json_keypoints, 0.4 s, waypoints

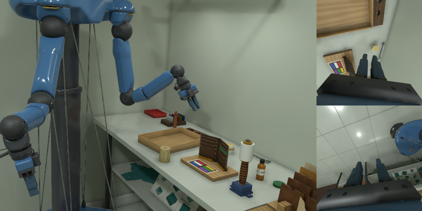R 461 -574 907, 8 23 -97, -88 47 4, 38. L 470 407 1022, 39 34 -85, 41 76 49, 14. Base. Camera 1382 -1146 1464, -58 78 -24, 79 61 6
{"right": {"points": [451.4, -602.0, 1023.4, 486.3, -587.7, 905.8, 434.9, -560.4, 908.3]}, "left": {"points": [422.7, 366.2, 1124.0, 477.0, 419.8, 1029.9, 463.0, 393.8, 1013.1]}, "base": [0.0, 0.0, 0.000]}

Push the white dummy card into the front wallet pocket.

{"right": {"points": [451.5, -601.9, 1023.3, 486.4, -587.7, 905.7, 434.9, -560.4, 908.2]}, "left": {"points": [315.8, 456.5, 1126.3, 361.2, 513.9, 1029.7, 347.7, 487.2, 1013.5]}, "base": [0.0, -0.1, 0.000]}
